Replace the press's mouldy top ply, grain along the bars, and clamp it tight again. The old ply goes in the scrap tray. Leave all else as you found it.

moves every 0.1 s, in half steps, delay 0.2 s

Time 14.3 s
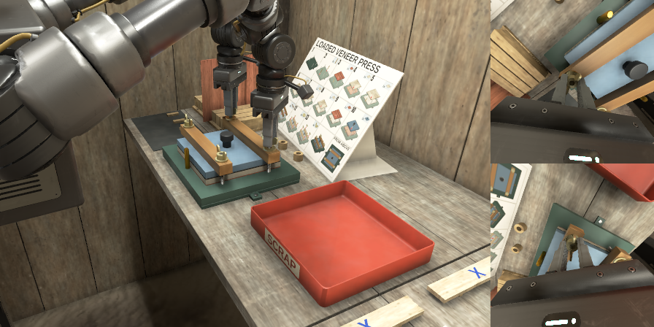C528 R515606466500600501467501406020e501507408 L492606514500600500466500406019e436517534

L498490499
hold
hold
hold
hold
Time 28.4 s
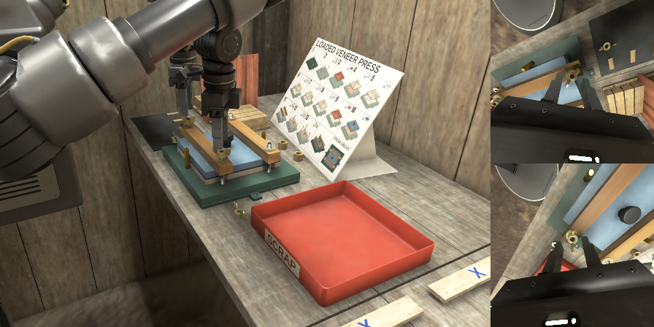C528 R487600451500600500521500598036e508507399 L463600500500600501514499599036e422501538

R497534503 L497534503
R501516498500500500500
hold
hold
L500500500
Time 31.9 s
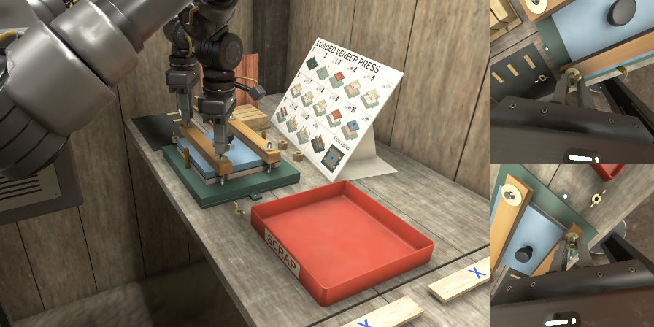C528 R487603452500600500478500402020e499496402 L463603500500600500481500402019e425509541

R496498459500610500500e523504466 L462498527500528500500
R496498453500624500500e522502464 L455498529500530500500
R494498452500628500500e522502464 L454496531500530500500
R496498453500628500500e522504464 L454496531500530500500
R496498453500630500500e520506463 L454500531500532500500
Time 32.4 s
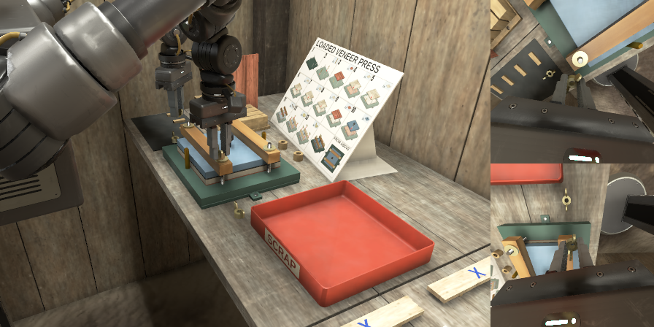C528 R486603443500600500415500448020e503497396 L455603506500600500462500408019e417509546

R495500455500630500500e517506466 L454504531500534500500
R495504456500630500500e518508468 L457510530500536500500
R495508461500628500500e515508476 L460520527500536500500
R495514465500628500500e514510482 L466532523502534501500
R498520469497630501500e514514487 L472542519501532503500
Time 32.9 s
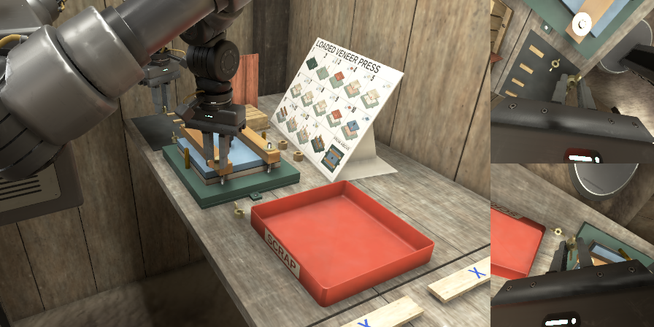C528 R485603432500600501413500549020e508498387 L444604513501600500438500422019e405510553

R498524473499628502500e515520491 L483546514500530500500
R499530478500630500500e515524496 L488552508500528500500
R499536482500628500500e514530502 L491552505500524500500
R499542487500628500500e516534509 L494552504500522500500
R500546489500628500500e514536513 L496552505500522500500
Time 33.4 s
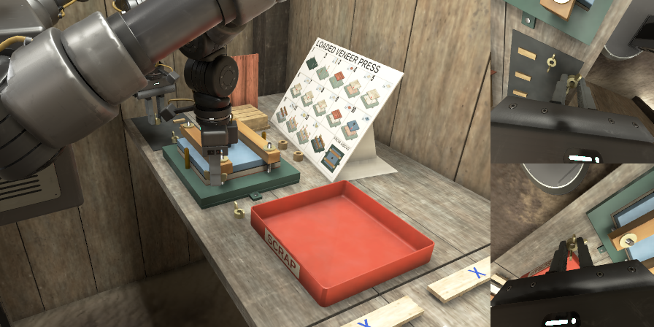C528 R484609426500600500501500600020e512502384 L439615517500600500420500441019e402518557

R499550491500624500500 L496554505500522500500
R499556493500612500500 L495552502500520500500
R500568496500578500500 L497542501
R499578497500542500500 L498530499
R498564499 L500518500
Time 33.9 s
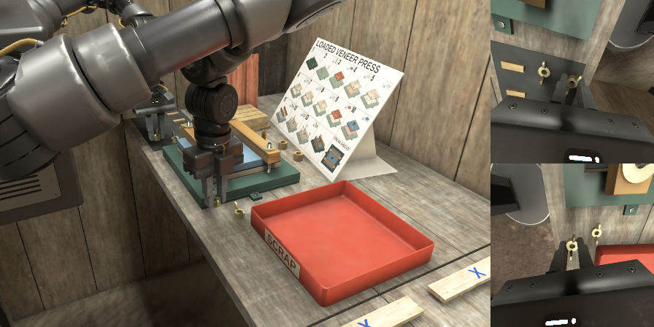C528 R484621424500600500584500554020e515512386 L438627518500600500410500456019e404528559

R498538499500504500516 L500510500500502500516
R500514500 L500504500
L498502499501500498500
hold
hold
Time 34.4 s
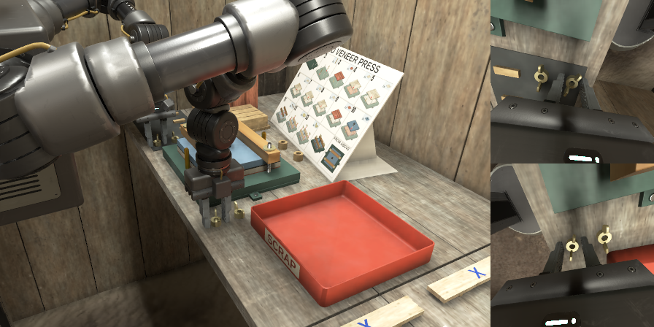C528 R484632423500600500590500544036e518524390 L438631518500600500410500457035e405531559

hold
R500476500e492472499 L500478500
R500452500 L500454500e492460494
R500418500501500498503 L504424500497492501500
R498398499500502500504 L510412498492482503497
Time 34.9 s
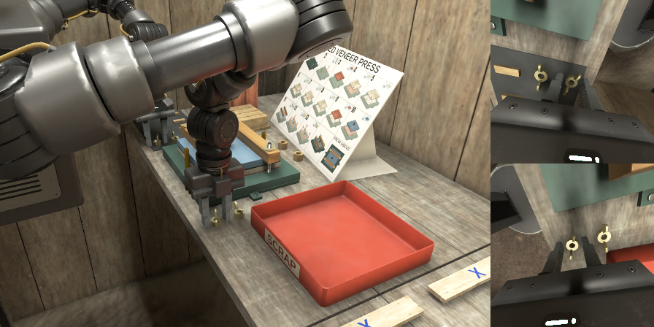C528 R484630423500600500590500544036e518523390 L438629518500600500410500456035e405531559

R499386508500506500500 L521424496484464506500
R501388522500512500503 L533448494476448510500
R505412554500528500500e462432503 L543474496469432511497
R507442586499546502503e463460536 L549488497465424511493
R508472608499558502500 L553494499465420511500
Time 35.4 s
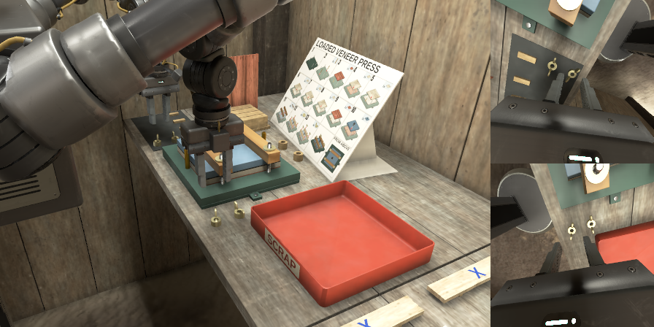C528 R484605426501600500592499539042e512503383 L442613517497599489425491435029e399520559

R510490615500562500500 L555496498465420511497e481530514
R511498618500564500500 L556494496465418511500e479532513
R509500617500564500505 L556494496465420511497e477536514
R509500617501564498500 L557494498465418511500e475540513
R510502615501560498500 L557496498465422511500
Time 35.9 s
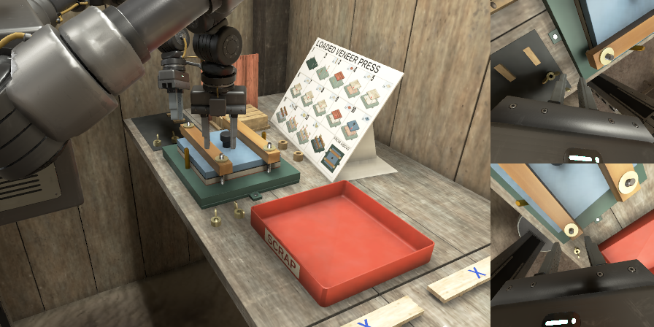C528 R487600452500600500600500491050e504500397 L455611516506592461482462409019e395527562

R511512613503548499500 L553498488468432508500
R509522602503534499500 L548500479472448505500
R508524577503518499500 L535502474481470503500
R505520550e480540542 L521504476489486500500
R503512523
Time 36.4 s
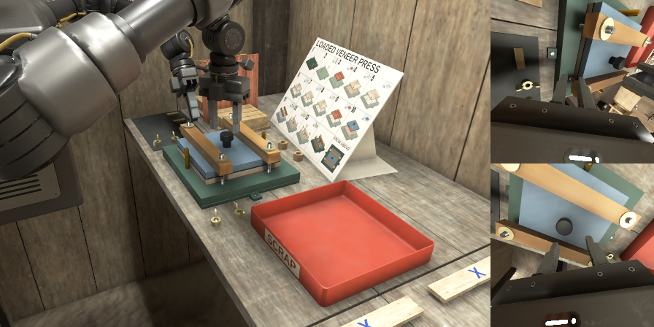C528 R488602478500600500588500452050e494509417 L468611514525580446533441426019e390536564

R501506507 L501500492
hold
hold
hold
R500520500
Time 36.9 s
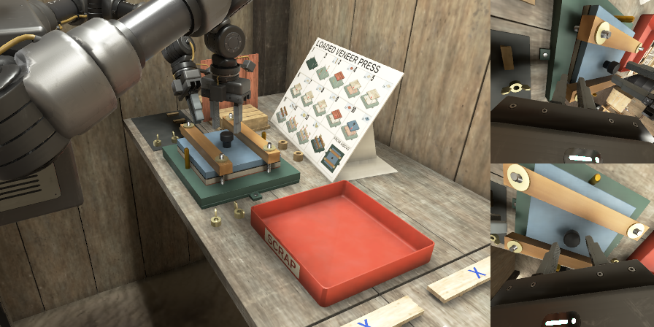C528 R489604483500600500587500451050e492514423 L469611511527579445535439429019e391538564

R500538500
R500550500
R502544501
R501532498
R501520498
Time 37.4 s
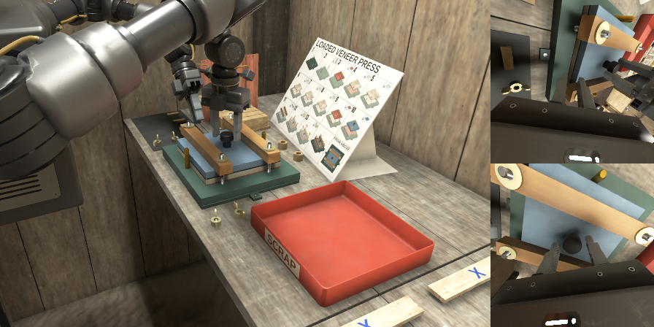C528 R489611483500600500587500451050e493518424 L469611511527579445535439429019e391538564

hold
R500502500
hold
R498500499500500500460
R500500500500500500460
R500500500500500500460
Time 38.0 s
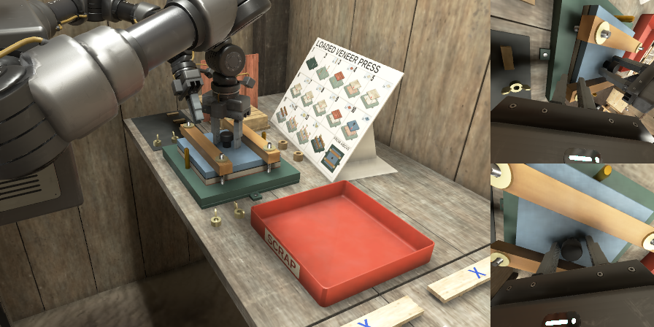C528 R489615483500600500587500451050e493522425 L469611511527579445535439429019e391538564

R500500500500500500466
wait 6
R502498501
R501498503
hold
hold
R500498500
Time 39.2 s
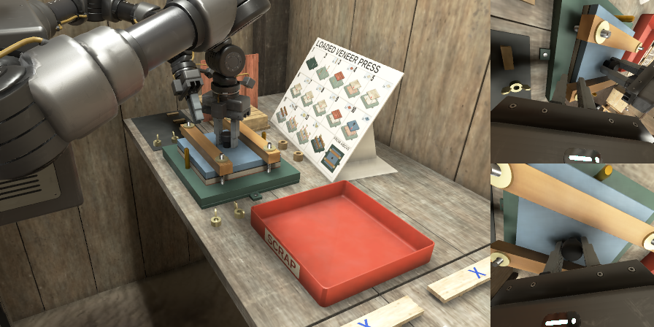C528 R489615483500600500587500451033e493522425 L469611511527579445535439429019e391538564

hold
R500496500
R500492500
R500484500
R500472500
R498460499
R499454497
R499446497
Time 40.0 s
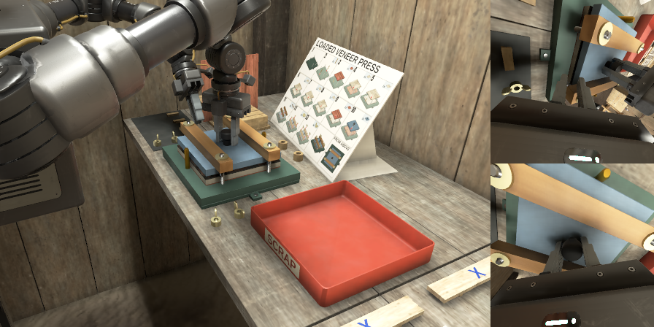C528 R489613483500600500587500451033e493521425 L470611511527579445535439429019e391538564

R500446500
R500448500
R498454499
R498458499
R498468499
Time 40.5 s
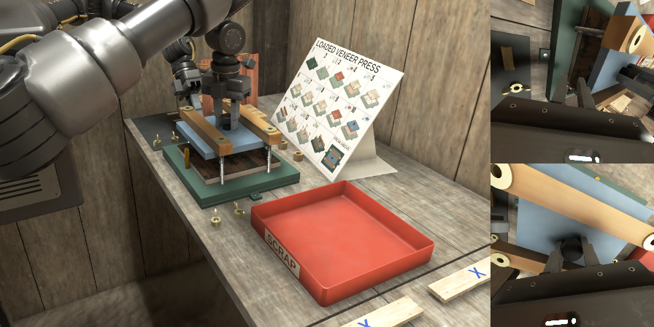C528 R489602483500600500587500451033e492514423 L470611511527579445535439429019e391538564

R501480498
hold
R498492499
R498494499
hold
hold
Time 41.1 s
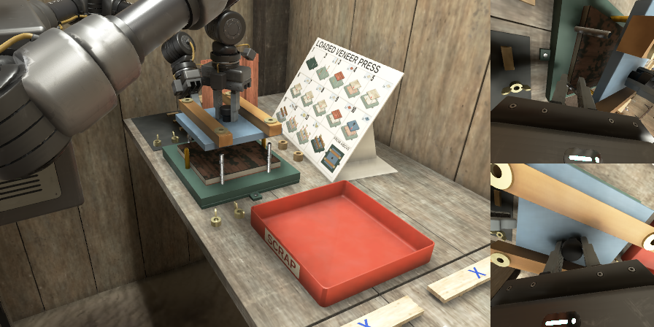C528 R489597483500600500587500451033e491511422 L470611511527579445535439429019e391538564

hold
hold
R499494497
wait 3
R499492491
R503490482 L499500497
R509488465 L501504494495500496500
R515486450 L505510489486500492500
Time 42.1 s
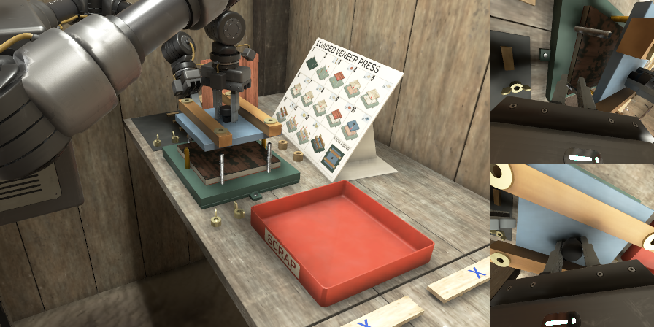C528 R489597482500600500587500451033e491511422 L469611511527579445535438429019e391538564

R519484434 L506516485477500488500
R522482427 L508520482470500485500
R525482421 L509524480466500483500
R523480421e539480430 L509524478466500483500
R524480419e534480430 L512520477471500486500
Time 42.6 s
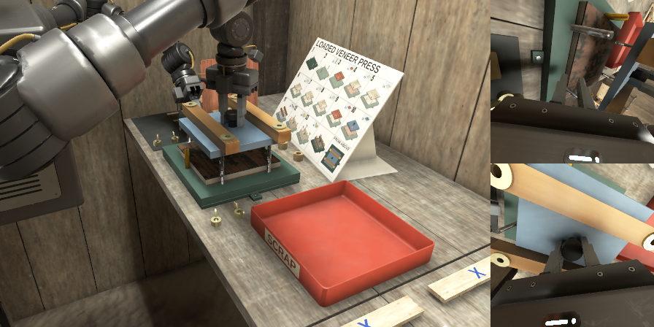C528 R493595469500600501587500452033e500508411 L471614508533567433529425440019e388545565

R523480421e531480428 L513514475481500490500
R523482421e529482427 L510510476490500493500
R523482421e525484426 L507506479494500498500
R523482421e523488425 L504502486
R523482421e520488424 L501502492
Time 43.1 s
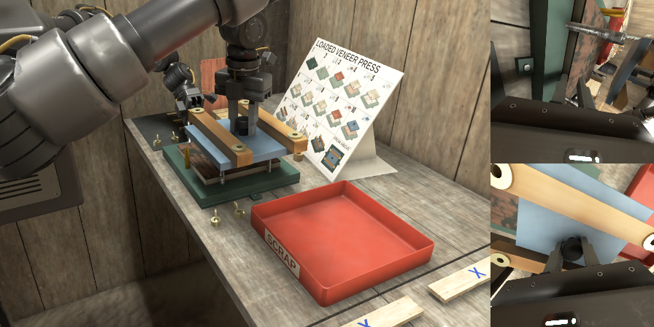C528 R499592450500600501587500452033e509504393 L474619503538550422522414454019e387556565

R522482422e515488424 L502502496
R523484421e513488423 L501504498
R525484421e511492422 L497504503
R525484421e507490423 L495498507
R522484422e502492423 L497484503
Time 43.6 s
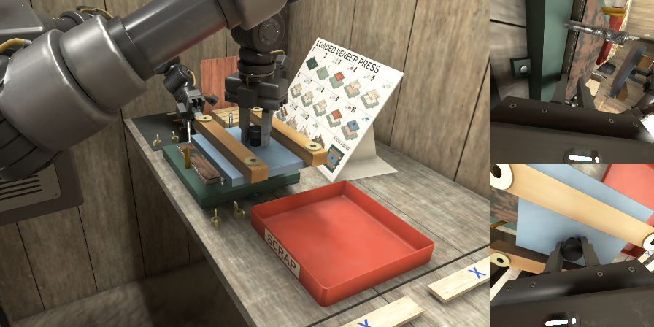C528 R505589431500600500588500452033e514502374 L474619502538550422522413455019e388557565

R522482422e494482423 L500468496
R522482422e487476423 L506474481
R523484421e485480422 L512488472
R522484422e489494424 L510506476
R523486421e489500419 L504512491
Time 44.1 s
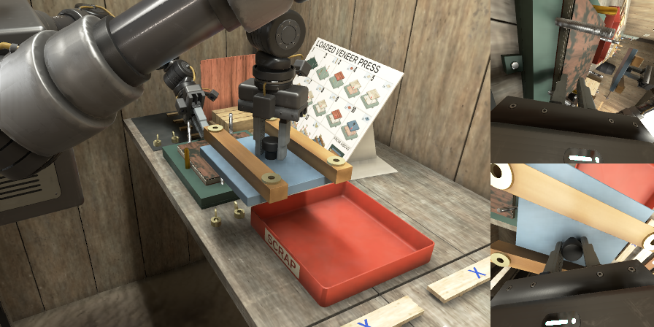C528 R511587412500600501588500452033e514499355 L475615501538550422522413455019e388555565

R524484423e487502423 L498510504
R521484424e485504424 L494506508
R522482422e482506425 L493504512
R522484422e479508426 L493504512
R522484422e471496431 L493496510
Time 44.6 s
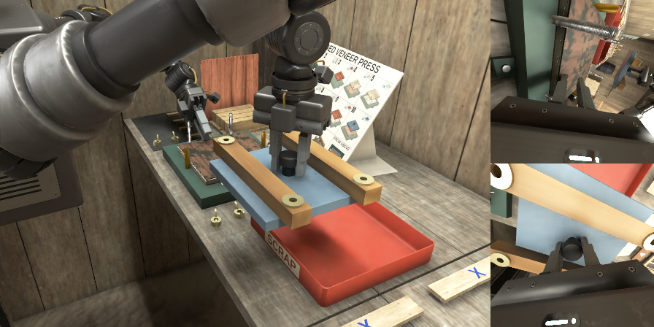C528 R517585394500600501588500452033e512500336 L476617499538550422521413455018e390556564

R523484425e466492436 L493492512
R521482424e468498437 L488492523
R521482424e472510438 L486500527
R523484421e474516439 L490518519
R525486421e474518443 L497530503
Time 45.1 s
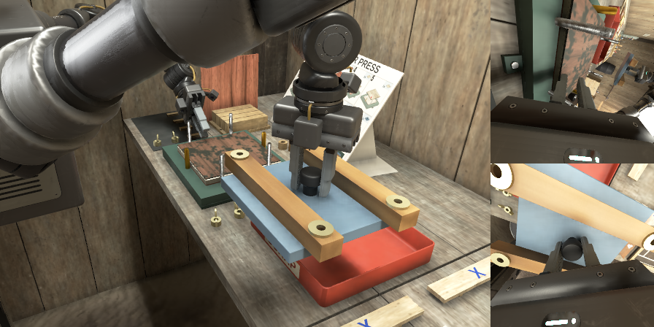C528 R522582375500600500588500452033e506500318 L474616502538550422522413455019e387555565

R521486431e477514453 L504526491
R519486441e476506464 L505514487
R512486457e478496475 L505502489
R507488473e484492487 L502498490
R503490488e493492497
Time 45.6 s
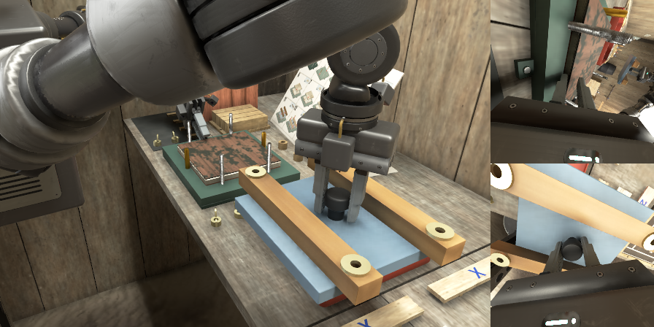C528 R528580358500600501588501452033e500504305 L474620502538550422522413455019e388557565

Re497494501
L502500496
hold
hold
L498498499
L497498501
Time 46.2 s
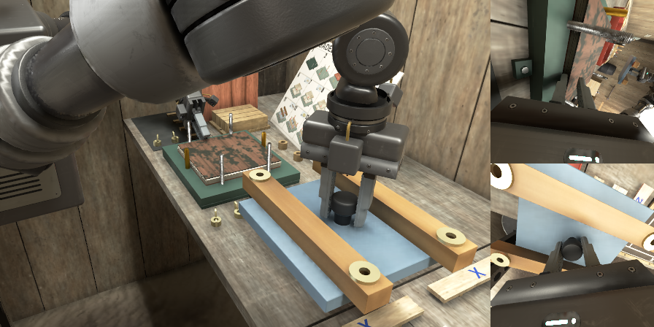C528 R529580356500600500587500451033e498503303 L474620502538550422522414455020e388557564

L499494502
L499492502
R497494501 L499488502
L498488499
L498490499
hold
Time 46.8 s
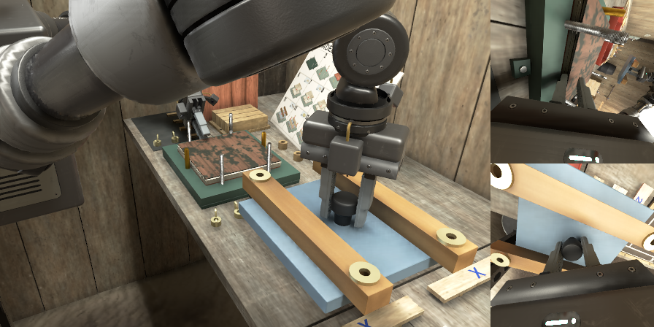C528 R529580355500600500587500451033e498504303 L474619502538550422522413455019e388556565

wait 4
L497500501
hold
hold
L497500503
hold
L501494498
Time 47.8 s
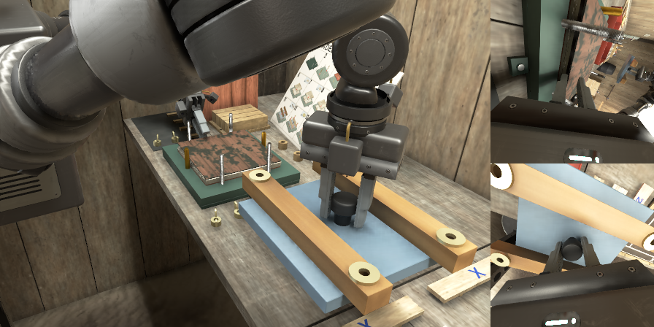C528 R529580356500600500587500451033e498504303 L474618502538550422522413455019e388556565

L503486493
L505478489
L503470488
L505456483e502478501
L510444476e510472502
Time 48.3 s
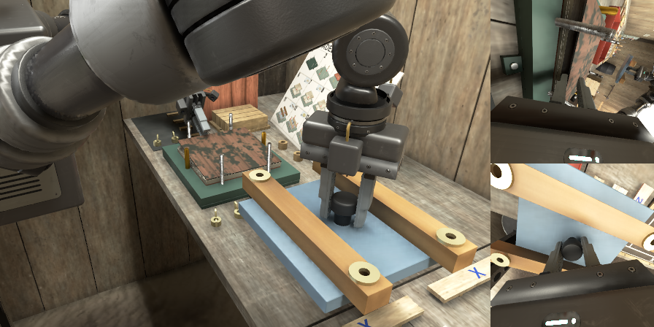C528 R529580356500600500587500451033e498504303 L475615501538550422522413455019e388555565

L515438465e517472501
L517440460500500500487e520476498
L516454461
L513474471
L507492483
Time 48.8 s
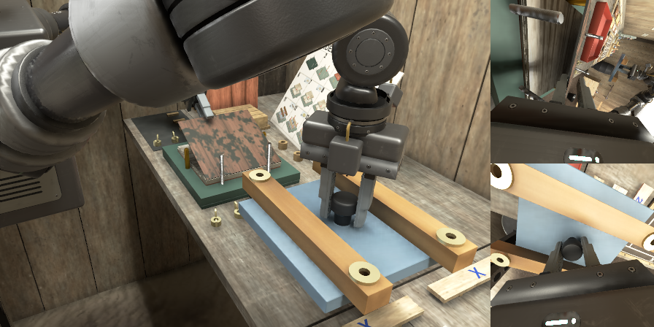C528 R529580356500600500587500451033e497504303 L478602494538550422522414455018e390550565

hold
hold
L497498501500500500495
hold
hold
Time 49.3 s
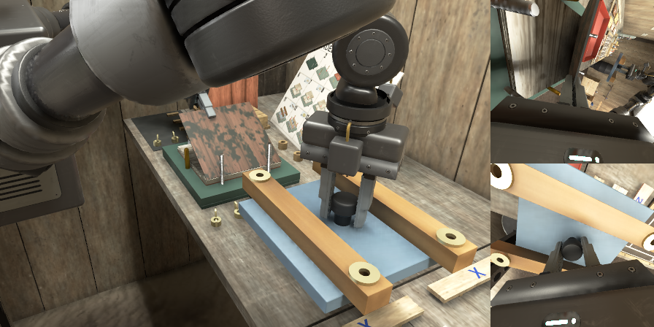C528 R529580356500600500587500451033e498504303 L480600490538550422522413455002e393549564

hold
L499490502
L499476502502500501500
L497454501504500500500
L496436498506500502500
L497424501506500502500
